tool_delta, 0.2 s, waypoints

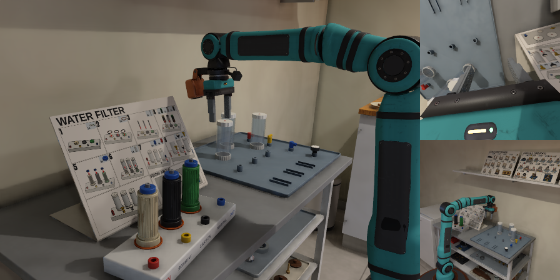R 44 262 1167, 8 99 -7, -60 -1 -80, 75. Camera 461, 1 28 96, 100 -4 0

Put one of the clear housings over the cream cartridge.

R468440502504492452500
